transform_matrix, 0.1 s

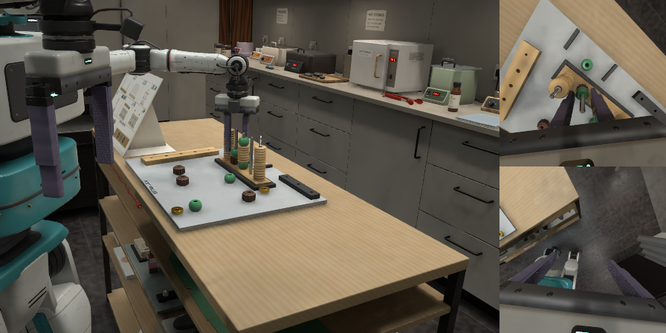R 318 -194 274, 0 0 -100, 0 -100 0, 128. L 374 600 81, 0 0 -100, 100 -8 0, 41. Base. Camera 655 -749 493, -16 93 -32, 98 18 3
right matrix: 1.000 0.000 0.000 0.318 0.000 -1.000 0.000 -0.194 0.000 0.000 -1.000 0.274; gripper: 0.128
left matrix: 0.078 0.997 0.001 0.374 0.997 -0.078 -0.002 0.600 -0.002 0.001 -1.000 0.081; gripper: 0.041
base: 0.000 0.000 0.000

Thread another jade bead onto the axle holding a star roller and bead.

right matrix: 1.000 0.000 0.000 0.317 0.000 -1.000 0.001 -0.195 0.000 -0.001 -1.000 0.274
left matrix: 0.078 0.997 0.001 0.373 0.997 -0.078 -0.002 0.600 -0.002 0.001 -1.000 0.121
